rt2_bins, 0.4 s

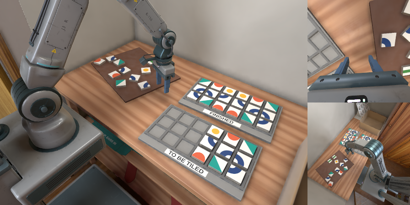R 510 -127 895, -1 -1 -100, 40 91 -1, 60. Base. Camera -75 -561 1456, 57 47 -67, 64 -77 0

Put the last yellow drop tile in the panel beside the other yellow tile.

0 163 191 129 127 128 103 116 128 128 128
